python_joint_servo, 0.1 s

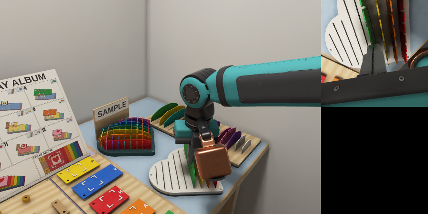R joints -43 -9 119 -3 67 -138, 433 330 57, 8 1 -100, 3 -100 0, 1. Base. Camera -108 450 482, 90 -4 -44, -3 -100 3
arm.servo_j([-0.748, -0.162, 2.071, -0.056, 1.167, -2.407])
arm.gripper.move(0.001)
base.move(0.000, 0.000, 0.000)

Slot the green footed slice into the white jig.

arm.servo_j([-0.738, -0.151, 2.071, -0.032, 1.177, -2.432])
arm.gripper.move(0.000)
